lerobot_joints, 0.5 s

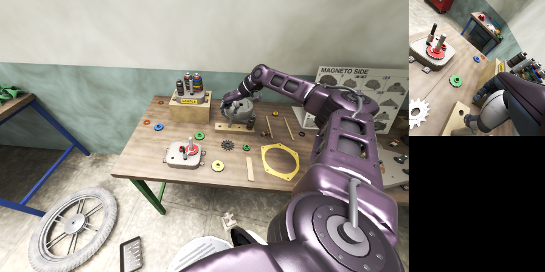R joints 85 72 -90 76 118 -60 -52, 512 -373 141, 0 0 -100, 67 75 0, 16, tips 13 19 104, 13 58 105, 5 36 62, -8 34 55, -18 33 50. Torso joints 661. Base. Head -29 49. Camera 119 -41 560, 58 -31 -75, -48 -88 0
{"j1.pos": 85.3, "j2.pos": 71.5, "j3.pos": -90.2, "j4.pos": 76.4, "j5.pos": 118.4, "j6.pos": -59.7, "j7.pos": -52.4, "grip.pos": 19, "thumb_x.pos": 12.6, "thumb_y.pos": 19.0, "thumb_z.pos": 103.8, "index_x.pos": 13.0, "index_y.pos": 58.1, "index_z.pos": 104.9, "middle_x.pos": 5.2, "middle_y.pos": 36.4, "middle_z.pos": 62.4, "ring_x.pos": -8.2, "ring_y.pos": 34.2, "ring_z.pos": 55.4, "little_x.pos": -17.9, "little_y.pos": 32.8, "little_z.pos": 49.9, "t1.pos": 661.3, "forward.pos": 0.0, "left.pos": 0.0, "turn_left.pos": 0.0, "pan.pos": -28.5, "tilt.pos": 48.7}

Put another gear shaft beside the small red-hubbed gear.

{"j1.pos": 84.0, "j2.pos": 69.0, "j3.pos": -88.4, "j4.pos": 64.5, "j5.pos": 120.6, "j6.pos": -63.7, "j7.pos": -58.9, "grip.pos": 22, "thumb_x.pos": 12.6, "thumb_y.pos": 17.7, "thumb_z.pos": 104.5, "index_x.pos": 13.0, "index_y.pos": 59.9, "index_z.pos": 105.0, "middle_x.pos": 5.2, "middle_y.pos": 36.6, "middle_z.pos": 62.7, "ring_x.pos": -8.2, "ring_y.pos": 33.3, "ring_z.pos": 55.4, "little_x.pos": -17.7, "little_y.pos": 32.8, "little_z.pos": 49.4, "t1.pos": 661.3, "forward.pos": 0.0, "left.pos": 0.0, "turn_left.pos": 0.0, "pan.pos": -28.5, "tilt.pos": 48.7}
